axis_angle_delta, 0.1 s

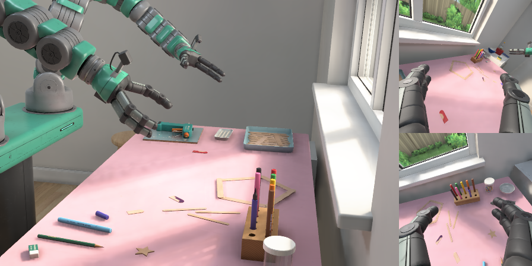R 641 -413 285, 83 10 -54, -1 -98 -20, 101, tips 0 -60 146, 12 58 147, -12 58 147. L 592 257 280, 63 -74 -26, -65 -68 35, 126, tips 0 75 145, 12 -74 147, -12 -74 147. Camera 956 -1428 545, -21 94 -27, 97 22 3

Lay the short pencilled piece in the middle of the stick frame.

right position: -0.8 0.9 -0.8; rotation: -0.40 0.87 0.28 8.9; gripper: 8.7; thumb: 0.0 0.5 0.0; index: 0.0 -1.2 0.0; middle: 0.0 -1.2 0.0
left position: 0.0 0.0 0.0
